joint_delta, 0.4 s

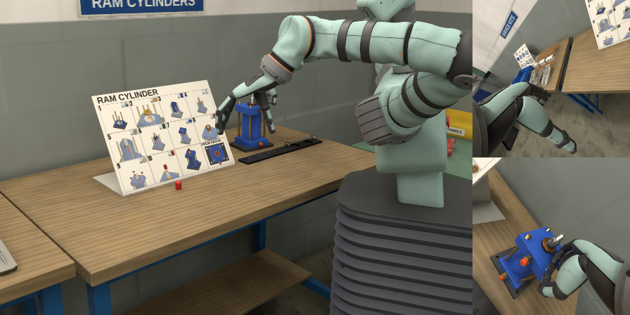R joints 121 92 -120 113 -129 62 -123, 533 -377 156, 0 0 -100, 94 -33 0, 11, tips 15 23 90, 15 56 91, 5 37 62. L joints 74 147 -50 132 129 -69 57, 328 436 308, 0 0 -100, -94 -35 0, 81, tips 13 10 103, 18 -89 104, 3 -90 105. Torso joints 203. Base. Camera 25 1327 576, 32 -89 -33, -94 -35 1

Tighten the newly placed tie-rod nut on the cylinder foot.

R493514505493539451429494t500504500i500495500m500500500 B500500500
